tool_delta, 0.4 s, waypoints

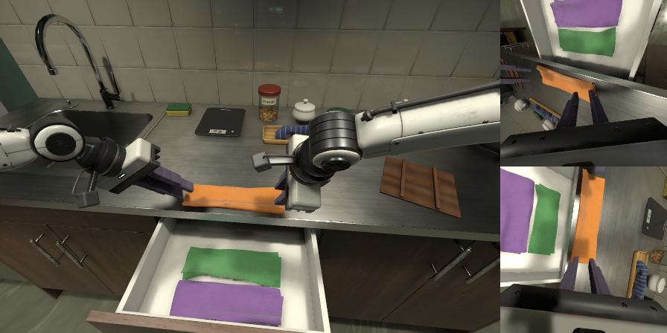R 71 388 362, -14 88 46, 8 -46 89, 25. L -163 395 383, 53 78 33, -82 57 -3, 25. Base. Head 5 40. Camera 1360, 0 64 77, 100 0 0

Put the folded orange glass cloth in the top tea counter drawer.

R503506507513496502500 L496492508484509546500 E500500
